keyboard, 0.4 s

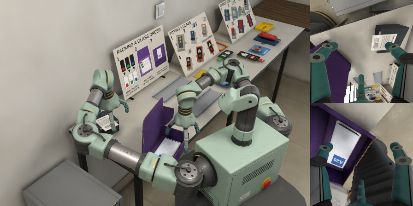R 128 1041 1138, 0 100 0, 89 0 -45, 142, tips 0 -82 147, 71 41 147, -71 41 147. L -187 954 1174, 9 98 18, -92 1 40, 124, tips 0 70 146, 60 -35 147, -61 -35 147. Base. Camera 1134, 0 60 80, 100 0 0

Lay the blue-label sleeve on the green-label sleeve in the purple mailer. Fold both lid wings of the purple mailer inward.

R> a29 f29 s20 L> s1 x1
